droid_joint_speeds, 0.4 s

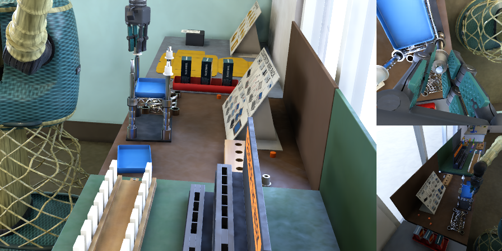R joints 154 43 56 132 -47 -76 8, 459 -122 286, 0 0 -100, -88 47 0, 21. Torso joints 513. Base. Camera 747 -2013 753, -4 93 -38, 100 6 5

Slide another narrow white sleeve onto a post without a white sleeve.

[-0.02, -0.01, -0.03, 0.03, -0.04, 0.06, 0.02, 0.88, 0.000, 0.000, 0.000, 0.000]
